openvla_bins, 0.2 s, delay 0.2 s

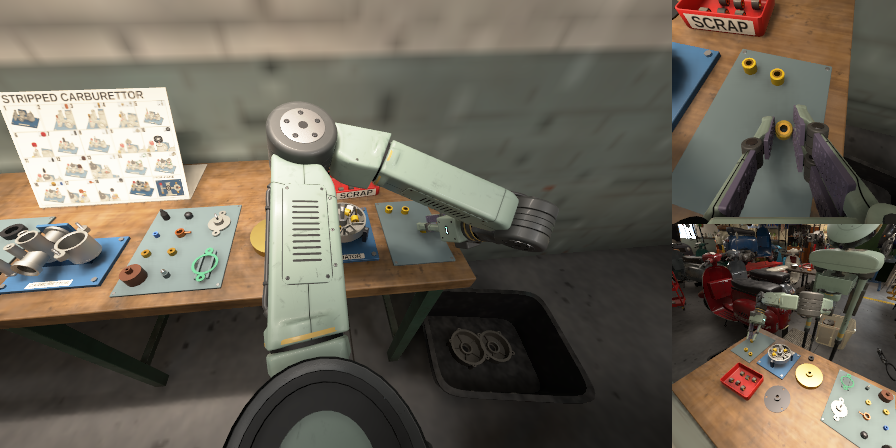R 233 3 615, -24 1 97, 94 -25 24, 20. Base. Head -5 46. Camera 483, 0 -69 -72

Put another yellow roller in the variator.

128 126 127 117 131 126 35 128 128 128 128 128
